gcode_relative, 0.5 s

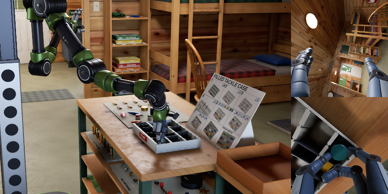R 454 -678 47, -1 -2 -100, -72 -70 2, 14, tips 0 -29 145, 12 27 147, -12 -22 97. L 410 585 433, 64 71 29, 19 22 -96, 126, tips 0 75 145, 12 -74 147, -12 -74 147. Base. Camera -250 -2331 718, 35 90 -26, 93 -36 1

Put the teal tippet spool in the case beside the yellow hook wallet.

T1 G91 G1 X0.6 Y0.2 Z0.1 A0.0 B0.0 C0.0 S20.4
T1 M100 (thumb) 0.0 -9.1 0.8
T1 M100 (index) 0.0 9.2 1.1
